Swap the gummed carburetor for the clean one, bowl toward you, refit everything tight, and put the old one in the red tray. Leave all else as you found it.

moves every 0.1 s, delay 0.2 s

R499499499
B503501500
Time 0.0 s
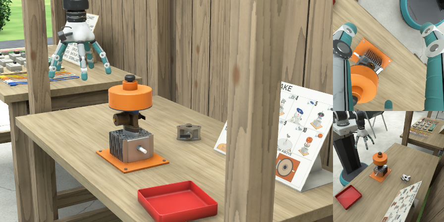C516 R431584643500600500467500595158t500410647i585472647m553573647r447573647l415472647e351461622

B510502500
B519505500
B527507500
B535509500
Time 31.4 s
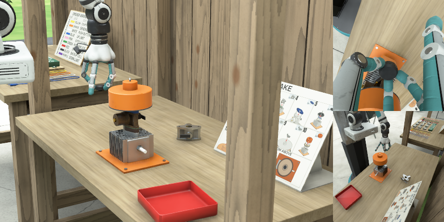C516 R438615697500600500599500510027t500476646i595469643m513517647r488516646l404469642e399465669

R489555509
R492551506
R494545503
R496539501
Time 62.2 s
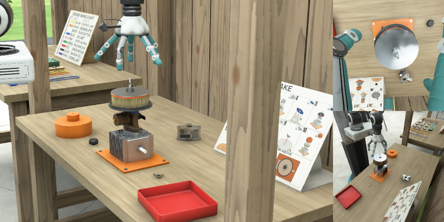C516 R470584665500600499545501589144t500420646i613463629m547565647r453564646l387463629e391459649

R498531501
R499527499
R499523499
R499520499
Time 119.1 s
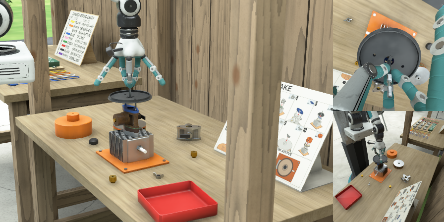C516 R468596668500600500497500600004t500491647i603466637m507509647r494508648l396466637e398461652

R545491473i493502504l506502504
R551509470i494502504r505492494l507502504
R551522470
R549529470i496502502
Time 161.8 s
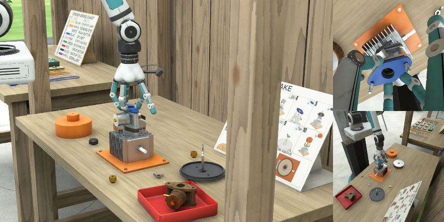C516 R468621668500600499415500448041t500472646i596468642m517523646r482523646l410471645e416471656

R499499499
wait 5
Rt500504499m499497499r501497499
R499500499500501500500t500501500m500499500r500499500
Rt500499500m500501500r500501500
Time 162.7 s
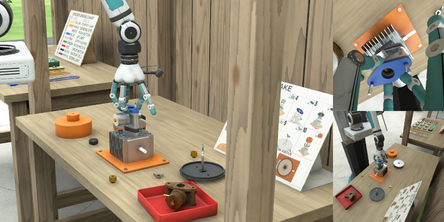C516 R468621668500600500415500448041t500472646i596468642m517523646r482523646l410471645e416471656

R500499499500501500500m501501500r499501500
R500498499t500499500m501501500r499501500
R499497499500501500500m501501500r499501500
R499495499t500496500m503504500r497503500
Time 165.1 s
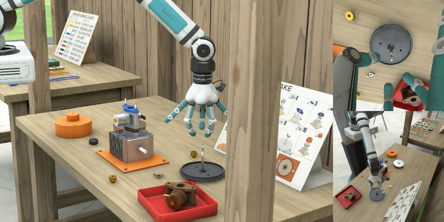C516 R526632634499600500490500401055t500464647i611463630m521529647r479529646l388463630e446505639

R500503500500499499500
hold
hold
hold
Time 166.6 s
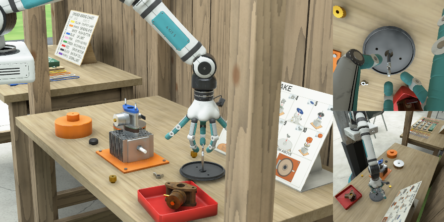C516 R526644634500600500494500400044t500471647i611463630m518524647r482525647l389464631e450513639

R499508500t500501500m499499500r500499500l498499498
Rt500502500m498498500r501498500
Rt500502499m499498499r501498499l498499498
Rt500505498i499500500m497495498r504496498l501500501
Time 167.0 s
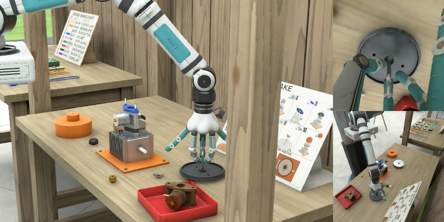C516 R526652634500600500494500400028t500479646i611464631m513518646r487518646l390464632e452519639

Rt500502500i502499498m498498500r502498500l499500499
Rt500503501i503499497m498497501r502498501
Rm498498501r501498501
Rt500504500m497496500r502496500
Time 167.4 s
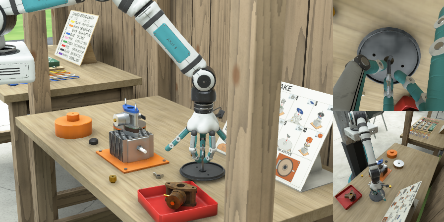C516 R526652634500600500494500400020t500482646i609464633m510514646r489515646l389464631e452519639

Rt500505500m497495500r503496500
Rm497496500r503496500
Rt500504500m497495500r503496500
Rt500505500m496495499r503496500
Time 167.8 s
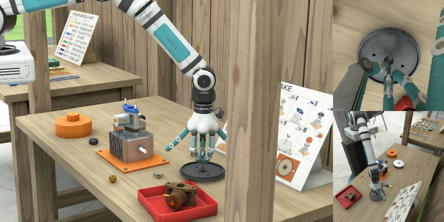C516 R526652634500600500494500400013t500486646i610464632m508511647r491512647l389464631e452519639

Rm499499499r503496500
Rt500499500r504495500
Rt500502499m498497498r504495501
Rt500505497i502500498m495494497r503497497l499500499
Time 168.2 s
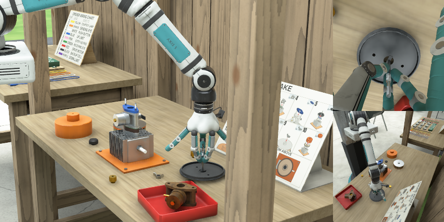C516 R526652634500600500494500400005t500490647i610464632m506509648r493509647l389464631e452519639

R499498500t500508496i499501501m495493497r503496495l502501502
R499488500i496501503l504501504
R499475500i496501503l505501504
R496461502500499500500i497501503m496494496l505501504
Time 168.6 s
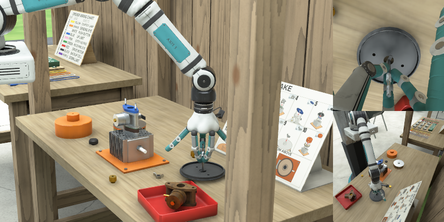C516 R526651634500600500494500400004t500490647i608465633m506508648r494507647l391465633e451518639

R492452504t500508496i498501501m496493496r504496497l505502504
R484445509500499500500t500509495i499500501m495493495r504495496l505502504
R474443514500498500500i497501502
R467445519i495502503l503501502
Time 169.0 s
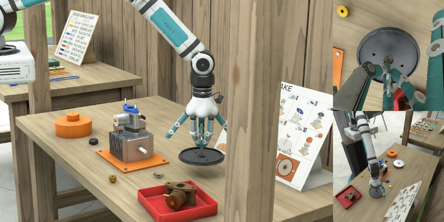C516 R524634635500600500495500400003t500490647i602467638m506508648r494507647l396466637e444501640

R463449522500499501500i496501503
R459454524500498501500i496501502
R455457526i497501502l502501501
R452461527500498501500i499500500m496492495l503501502
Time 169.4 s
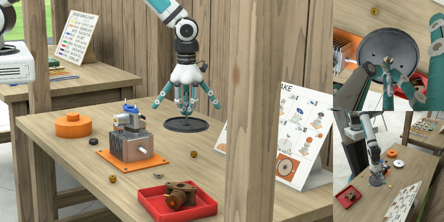C516 R511613643501600500497500400003t500490647i598468641m506508648r494507646l400468640e432485644

R451465528i498501501r504496497l503501502
R451471528500499501500l503501502
R452478527500499501500i497501502
R456488525501498501500
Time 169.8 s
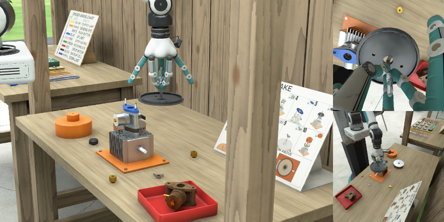C516 R491596655501600500499500400003t500490647i596469642m506508648r494507646l403468642e412468648

R462498522
R474510515
R484518508500499501500
R493519503i501500499
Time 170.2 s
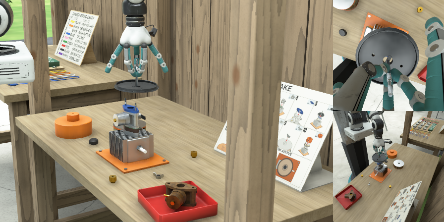C516 R472591666501600500502500400003t500490647i593470644m506508648r494507646l405469643e396461651

R498514500
R499506499
R499501499i498500501
hold
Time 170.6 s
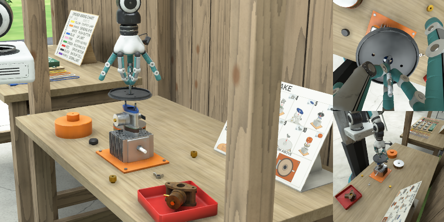C516 R468598669500600500502500400003t500490647i593470644m506508648r494507646l405469643e399462652

hold
hold
hold
R499498498
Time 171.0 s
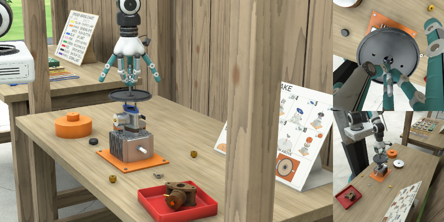C516 R468599669500600500502500400003t500490647i591470645m506508648r494507646l405469643e400462652

hold
R500499498
hold
hold
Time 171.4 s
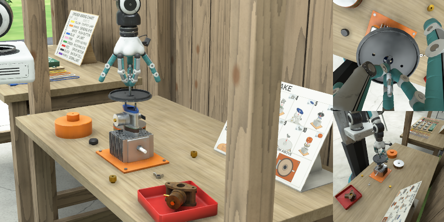C516 R468599669500600500502500400003t500490647i591470645m506508648r494507646l405469643e400462652

hold
R499499499500499500500
R500500499500498500500
R500501499
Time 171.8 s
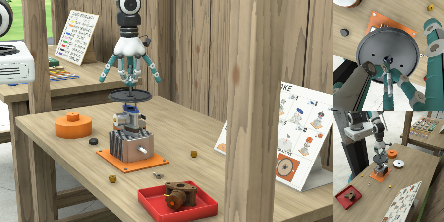C516 R468599668500600500502500400003t500490647i591470645m506508648r494507646l405469643e400462652

R500503499m495492495r503497498
R499504499
R499504499
R499503499
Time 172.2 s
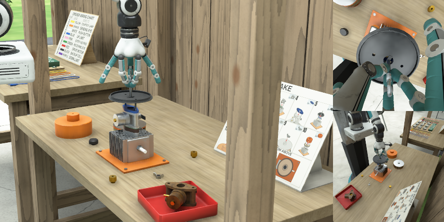C516 R468601668500600500504500400003t500490647i591470645m506508648r494507647l405469643e401463653

R499503499
R499504499
R499504499
R499504499
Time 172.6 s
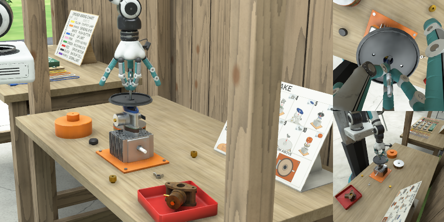C516 R468603668500600500504500400003t500490647i591470645m506508648r494508647l405469643e403464653

R499504499
R500504499
R500504499
R499503499
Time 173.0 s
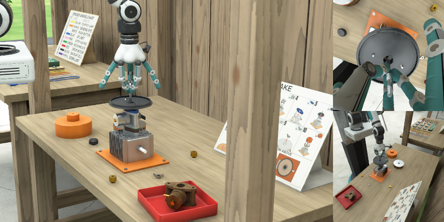C516 R468605668500600500504500400003t500490647i591470645m506508648r494508647l405469643e405465653

R499503499
hold
hold
R499499499
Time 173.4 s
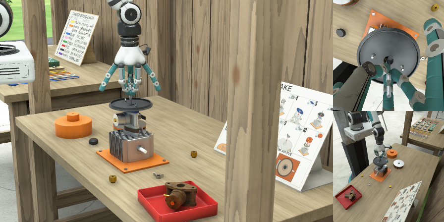C516 R468607668500600500504500400003t500490647i591470645m506508647r494508647l405469643e406465654

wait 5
Rt500505497m498495497r502498499
Rt500501500m500499500r500499500
Rt500499500m500501500r500501500
R500499499500501500500m500501500r500501500
Rt500499499m501501499r499501499
R499498499500501499500t500499499r499501499
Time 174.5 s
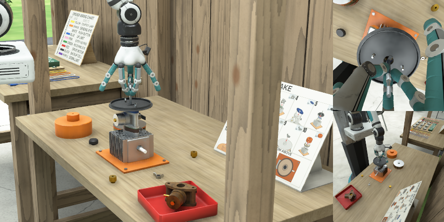C516 R468607668500600500503500400006t500489647i591470645m507509648r493509647l405469643e406465654

R499495499t500495500m503503500r497504500
R499491499t500492500i510497494m505506500r496507500l492497494
R499483499t500490500i513496492m506508500r495509500l487496491
R499474499t500491500i513496492m506509500r495508500l487496490
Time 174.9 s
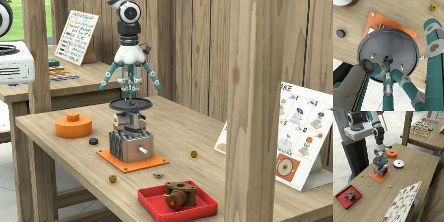C516 R468605668501600500503500400014t500484647i593470644m509511647r491512647l404469642e404464653

R499463498501499500500i511497492m504506500l490497492
R496458495500494501500i508498493l494498494
R481474482500480501500i506498495l496498496
R467497469500467500500i505498495
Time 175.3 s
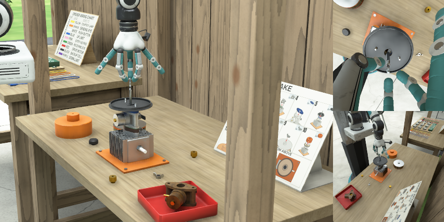C516 R468592668501600500505500400031t500476647i606465635m514519647r486519646l391465632e396461651

R464514463500461500500
R468523462500461500500l499500499
R475528462500462500500
R481532462499462501500
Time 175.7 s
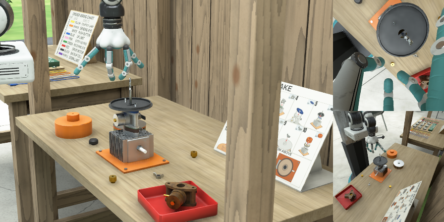C516 R453594653501600501558500419033t500475647i610464632m515520647r486520647l388463629e383457646

R489535463499463500500i503499498
R496537464499463500500
R503541465499466500500i504499496
R510545466499472500500i502499498
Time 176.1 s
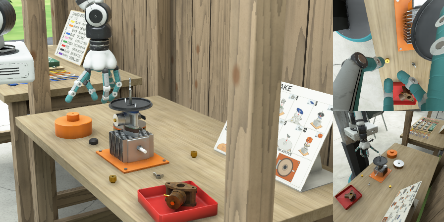C516 R447607639500600501590500457033t500475647i610464632m515520647r486520647l388463629e390459643

R515547468499481500500
R517547472499491500500
R515543478
R512539485
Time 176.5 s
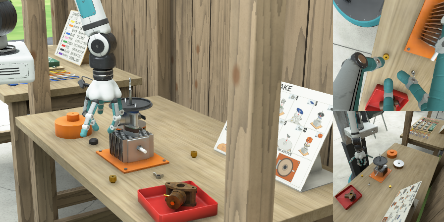C516 R453630623499600501600501492033t500475647i613463629m515520647r486520647l388463629e417472632

R508534490
R504528494
R501518497
R500507499500500499500
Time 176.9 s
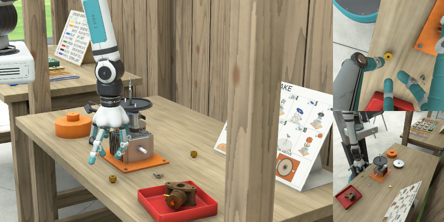C516 R457645618499600500600501493033t500475647i613463629m515520647r486520647l388463629e430485626

hold
hold
hold
hold
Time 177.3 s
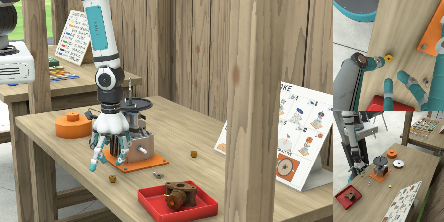C516 R457647618500600500600500493033t500475647i613463629m515520647r486520647l388463629e431486625

R499500501
hold
hold
R500499500
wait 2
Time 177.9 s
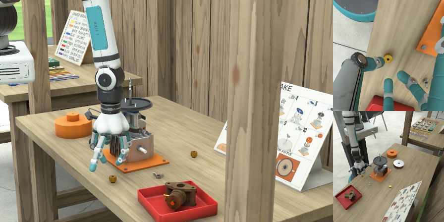C516 R457647618500600500600500493033t500475647i613463629m515520647r486520647l388463629e431486626

R499510499
R498521499
R499525499
R499525500
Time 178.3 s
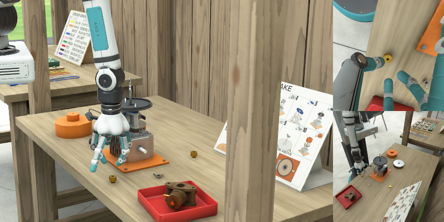C516 R457651618500600500600500493033t500475647i613463629m515520647r486520647l388463629e434490625

R499521500
R499514500
R499507500
hold
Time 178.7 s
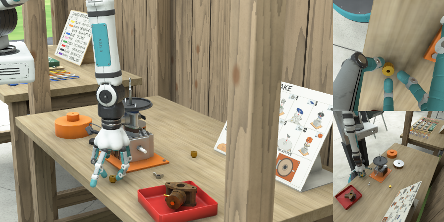C516 R457661618500600500600500493033t500475647i613463629m515520647r486520647l388463629e440499623

hold
hold
Rt500504500m497497500r502497500
Rt500505500m496495500r503496500
Rt500505500r503496500
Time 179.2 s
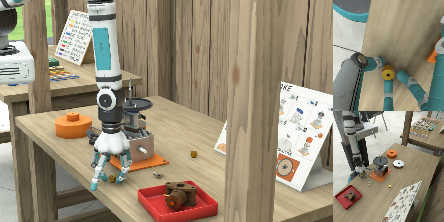C516 R457662618500600500600500493033t500475647i613463629m515520647r486520647l388463629e440499623

Rt500505500m496495500r503496500
Rt500505500m496495500r503496500
Rt500505500m496495500r503496500
Rt500501500m499498499r503495500
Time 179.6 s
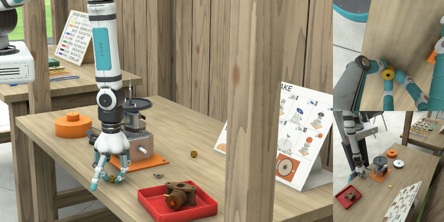C516 R457662618500600500600500493020t500482647i613463629m510514647r489515647l388463629e440499623

Rt500503498m497496497r502498498
Rt500508495i497501503m495493495r504495496l502501502
Rt500512494i494502505m494492495r505494495l505502504
R499493500t500509495m495493496r504495496l506502505
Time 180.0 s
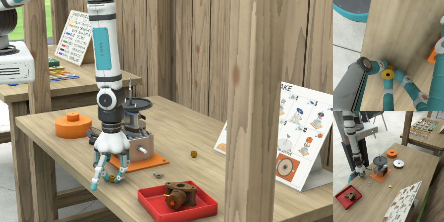C516 R457662618500600500600500493016t500483647i612463630m509513647r490513647l388464629e440499623

R499483500i494502505l506502505
R499471502500498500500t500508496i494502505l506502505
R500461505500493500500i494502505l506502504
R501453511500488500500i494503504l506502504
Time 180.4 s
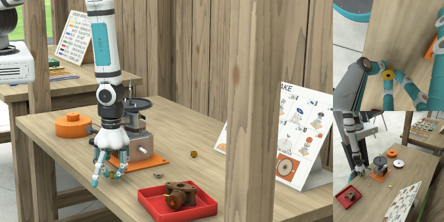C516 R457657618500600500600500493016t500484646i606465635m509513647r490513646l394466634e438496623

R501448518500485500500i494502504r505494497l506502504
R501445524500484500500t500510495i495502503m494492495r505494496l506502504
R502444527500484500500t500511494i494502503m493491494r506493495l505502503
R502445529500483501500r506492495l506502503
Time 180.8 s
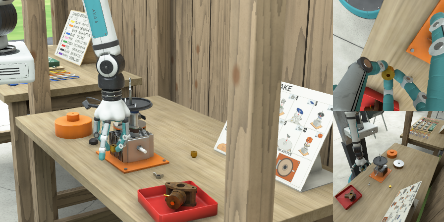C516 R458633626500600500599500515016t500484647i598468641m509513647r490513646l402468640e421475633

R503446531501483501500i495502502l505501503
R503447533501483500500i495502502
R503448534501483500500l503501502
R503450537501483501500l504501502
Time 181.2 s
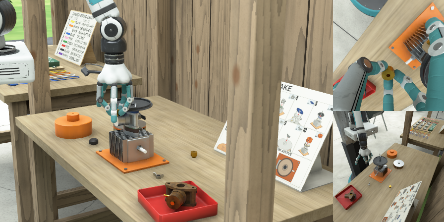C516 R459609640500600500592500540015t500484647i591470644m509513647r490513646l407470643e401462643

R504452540500484501500
R505458544500484501500
R506467549501483500500
R505488547501483500500
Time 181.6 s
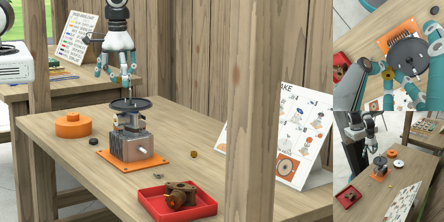C516 R461590655500600499580500559015t500484647i589471645m509513647r490513646l410471645e388458646

R504516539501485501500
R504535526501487501500
R502541513501488500500
R501538505501490500500
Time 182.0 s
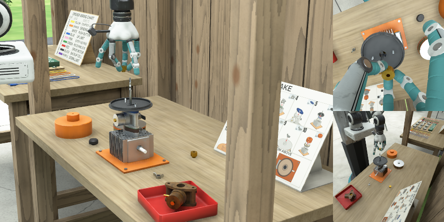C516 R463590674499600499564501577015t500484647i589471645m509513647r490513646l411471645e388459651

R500532501501492500500
R499524500501494499500
R499517499m494490494r507493495
R499510499
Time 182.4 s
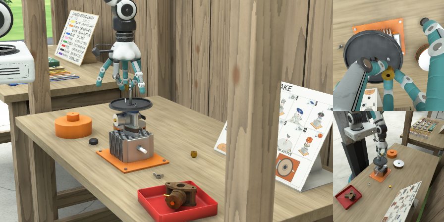C516 R463606676499600500552501585015t500484647i589471645m509513647r490513646l411471645e401463656

R499504499t500508496m496493496r505496497
Rm495493496
hold
hold
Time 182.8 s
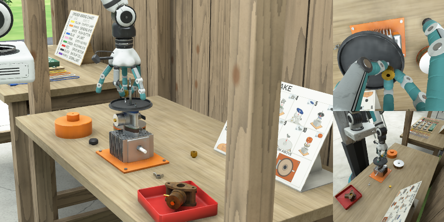C516 R463610676500600500551500586016t500484647i589471645m509512647r491513646l411471645e405465657

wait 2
R500499498
hold
R499499498
hold
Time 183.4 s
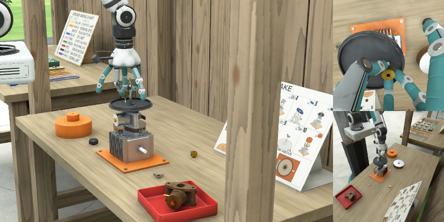C516 R463609676500600500551500586016t500484647i589471645m509513647r491513646l411471645e405465657

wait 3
R499500499
R499502499
R499504499
R500504499
R500503499
